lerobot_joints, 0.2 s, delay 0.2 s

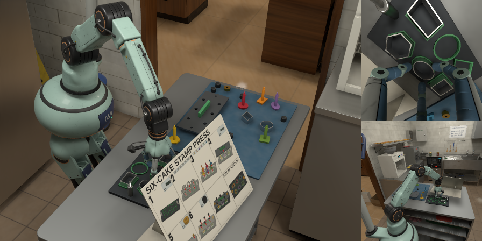R joints 38 39 86 4 51 -139, 437 -353 52, -1 0 -100, -15 99 0, 50, tips 0 -32 146, 29 17 147, -29 17 146. Torso joints 303. Base. Camera 869 -1511 1211, -23 76 -61, 95 30 2
{"j1.pos": 38.2, "j2.pos": 39.1, "j3.pos": 86.1, "j4.pos": 3.9, "j5.pos": 50.7, "j6.pos": -139.0, "grip.pos": 35, "thumb_x.pos": 0.0, "thumb_y.pos": -32.5, "thumb_z.pos": 145.8, "index_x.pos": 28.6, "index_y.pos": 16.8, "index_z.pos": 146.5, "middle_x.pos": -28.7, "middle_y.pos": 16.9, "middle_z.pos": 146.0, "t1.pos": 302.9, "forward.pos": 0.0, "left.pos": 0.0, "turn_left.pos": 0.0}

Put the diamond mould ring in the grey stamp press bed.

{"j1.pos": 34.5, "j2.pos": 33.9, "j3.pos": 84.6, "j4.pos": 3.3, "j5.pos": 57.2, "j6.pos": -134.7, "grip.pos": 38, "thumb_x.pos": 0.0, "thumb_y.pos": -34.8, "thumb_z.pos": 146.9, "index_x.pos": 30.1, "index_y.pos": 17.5, "index_z.pos": 146.5, "middle_x.pos": -30.1, "middle_y.pos": 17.1, "middle_z.pos": 147.0, "t1.pos": 303.0, "forward.pos": 0.1, "left.pos": 0.2, "turn_left.pos": 0.0}
